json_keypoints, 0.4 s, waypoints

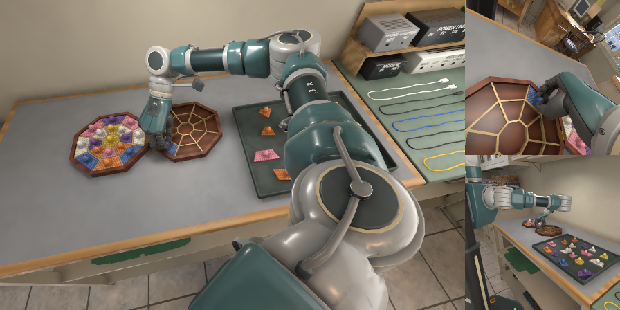R 505 -183 833, -1 5 -100, -42 91 5, 9, tips 15 36 124, 24 61 125, 6 60 125, -10 43 56, -22 41 51. Base. Head -46 57. Camera 102 -54 1344, 37 -39 -84, -72 -69 0
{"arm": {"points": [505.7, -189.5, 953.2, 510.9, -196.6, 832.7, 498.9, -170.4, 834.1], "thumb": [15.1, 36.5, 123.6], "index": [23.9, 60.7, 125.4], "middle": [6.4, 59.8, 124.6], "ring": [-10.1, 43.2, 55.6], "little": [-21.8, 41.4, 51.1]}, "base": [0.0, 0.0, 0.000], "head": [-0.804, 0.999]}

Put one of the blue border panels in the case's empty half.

{"arm": {"points": [506.3, -188.5, 953.6, 510.8, -196.2, 833.1, 498.6, -169.7, 834.5], "thumb": [15.2, 35.2, 123.7], "index": [23.8, 61.8, 125.5], "middle": [5.6, 60.9, 124.6], "ring": [-10.4, 42.7, 55.6], "little": [-21.3, 41.0, 51.8]}, "base": [0.0, -0.1, 0.000], "head": [-0.803, 0.998]}
